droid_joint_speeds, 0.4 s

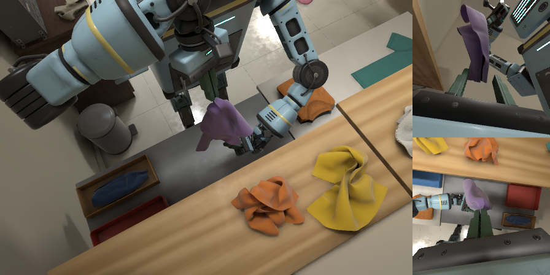R joints 141 32 -78 112 113 -103 65, 345 -110 574, 35 0 -94, 32 -94 12, 2. L joints 68 12 -107 78 47 85 20, 348 -77 304, -10 -57 82, -98 18 0, 50. Torso joints 500. Base. Camera 610 -234 1045, -35 13 -93, 47 88 -6

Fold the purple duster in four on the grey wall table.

[0.00, 0.00, 0.00, 0.00, 0.00, 0.00, 0.00, 0.97, 0.00, 0.00, 0.00, 0.00, 0.00, 0.00, 0.00, 0.64, 0.000, 0.000, 0.000, 0.000]
